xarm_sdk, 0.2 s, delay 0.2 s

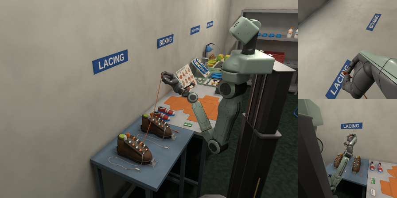R 455 -291 535, 89 23 39, 13 -96 26, 0, tips 24 44 128, 25 67 130, 8 54 75, -14 52 67. Base. Camera 508 1066 1002, 2 -90 -43, -100 -2 -1
arm.set_servo_cartesian([454.8, -291.0, 535.0, 33.5, -61.8, 157.4])
arm.set_gripper_position(0)
arm.move_thumb(23.6, 44.0, 128.4)
arm.move_index(24.7, 67.4, 130.0)
arm.move_middle(8.0, 53.8, 75.2)
arm.move_ring(-14.2, 52.1, 66.9)
base.move(0.0, 0.0, 0.0)

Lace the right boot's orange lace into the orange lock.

arm.set_servo_cartesian([444.2, -365.4, 463.1, 21.1, -70.6, 162.7])
arm.move_thumb(25.5, 56.2, 123.3)
arm.move_index(27.8, 53.0, 120.5)
arm.move_middle(8.0, 53.9, 75.1)
arm.move_ring(-14.2, 52.1, 66.8)
base.move(0.2, 0.0, 0.0)
